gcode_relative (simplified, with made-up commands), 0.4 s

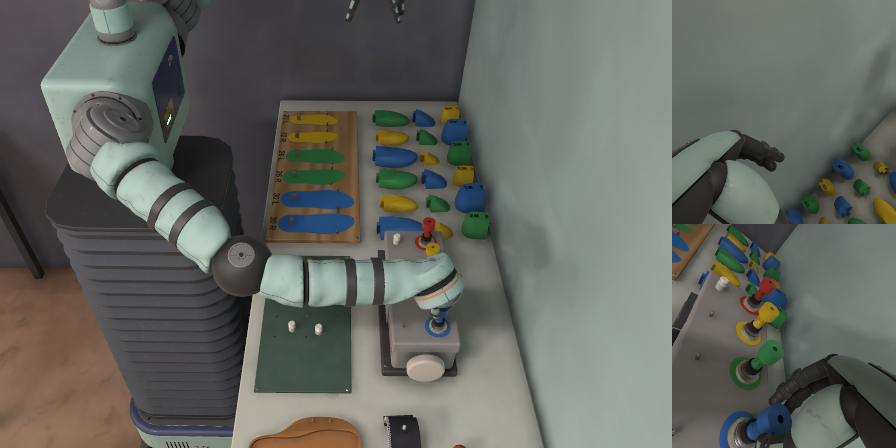R 595 -329 1015, 0 0 -100, 57 82 0, 24, tips 12 21 105, 20 56 106, 5 57 105. L 471 143 1347, 0 0 -100, -100 0 0, 81, tips 13 10 103, 18 -89 104, 3 -90 105. Base. Camera 411 -997 1873, -1 72 -70, 100 1 0

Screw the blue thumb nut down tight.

T1 G91 G1 X0.4 Y-0.2 Z0.0 A0.0 B0.0 C0.0 S3.4
T1 M100 (thumb) 2.2 20.1 -8.5
T1 M100 (index) -2.0 -10.7 -4.2
T1 M100 (middle) -0.4 -9.2 -4.3
